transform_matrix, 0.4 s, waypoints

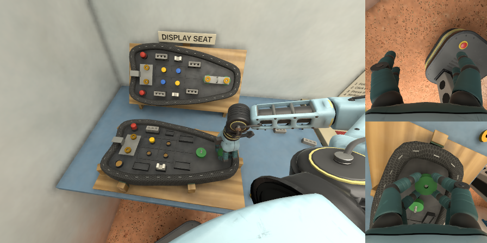R 297 -328 896, 0 0 -100, -96 29 0, 17, tips 20 -16 130, 19 17 130, -19 17 130, -19 -17 130. L 63 318 485, 0 0 -100, 48 -88 0, 112, tips 19 66 131, 19 -66 131, -19 -66 131, -19 66 131. Base. Head -29 50. Camera 118 -38 1452, 56 -31 -77, -48 -88 0
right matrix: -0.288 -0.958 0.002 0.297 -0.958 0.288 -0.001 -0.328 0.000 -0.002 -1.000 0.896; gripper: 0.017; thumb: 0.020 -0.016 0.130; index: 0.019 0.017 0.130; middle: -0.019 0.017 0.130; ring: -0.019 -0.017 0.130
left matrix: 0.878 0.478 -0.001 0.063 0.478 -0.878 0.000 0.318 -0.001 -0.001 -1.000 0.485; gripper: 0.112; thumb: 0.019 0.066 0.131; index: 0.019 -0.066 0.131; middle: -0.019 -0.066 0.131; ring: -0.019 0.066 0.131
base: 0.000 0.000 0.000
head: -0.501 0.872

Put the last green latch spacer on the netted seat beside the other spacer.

right matrix: -0.287 -0.958 0.003 0.297 -0.958 0.287 -0.001 -0.328 0.000 -0.003 -1.000 0.884; gripper: 0.001; thumb: 0.018 0.001 0.122; index: 0.019 -0.010 0.116; middle: -0.019 -0.010 0.116; ring: -0.019 0.012 0.115
left matrix: 0.885 0.465 -0.001 0.063 0.465 -0.885 0.000 0.318 -0.001 0.000 -1.000 0.485
